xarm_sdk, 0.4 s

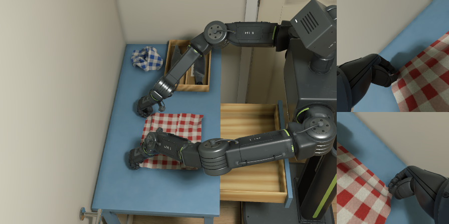R 673 -116 792, -3 0 -100, 100 0 -3, 0, tips 13 39 101, 17 48 105, 3 46 104, -11 44 102, -24 46 91. L 672 117 792, -3 0 -100, -100 0 3, 0, tips 13 -39 102, 17 -49 104, 3 -48 104, -11 -46 102, -23 -48 92. Base. Camera 384 885 2154, 11 -60 -79, -99 -9 -8
right.set_servo_cartesian([672.7, -116.3, 792.0, -178.3, -0.1, 90.0])
right.set_gripper_position(0)
right.move_thumb(12.9, 38.9, 101.3)
right.move_index(17.1, 47.9, 104.9)
right.move_middle(3.1, 46.3, 103.9)
right.move_ring(-10.6, 44.0, 102.4)
right.move_little(-23.6, 45.7, 91.3)
left.set_servo_cartesian([671.8, 116.9, 791.6, 178.2, 0.0, -89.9])
left.set_gripper_position(0)
left.move_thumb(13.2, -38.9, 101.6)
left.move_index(17.4, -48.5, 104.4)
left.move_middle(3.3, -48.2, 103.7)
left.move_ring(-10.7, -45.8, 102.2)
left.move_little(-22.7, -47.7, 91.8)
base.move(0.0, 0.0, 0.0)

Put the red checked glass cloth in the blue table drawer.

right.set_servo_cartesian([669.3, -116.3, 805.6, -178.6, -0.1, 90.0])
right.move_thumb(14.3, 47.6, 97.4)
right.move_index(17.2, 40.5, 102.4)
right.move_middle(3.3, 45.5, 103.7)
right.move_ring(-10.6, 43.9, 102.4)
right.move_little(-23.5, 46.5, 91.3)
left.set_servo_cartesian([668.5, 116.3, 806.2, 178.6, 0.0, -89.9])
left.move_thumb(14.2, -48.9, 97.6)
left.move_index(17.2, -40.6, 101.6)
left.move_middle(3.4, -46.7, 103.0)
left.move_ring(-10.7, -45.7, 102.2)
left.move_little(-22.7, -46.7, 91.8)
base.move(-0.2, 0.0, 0.0)
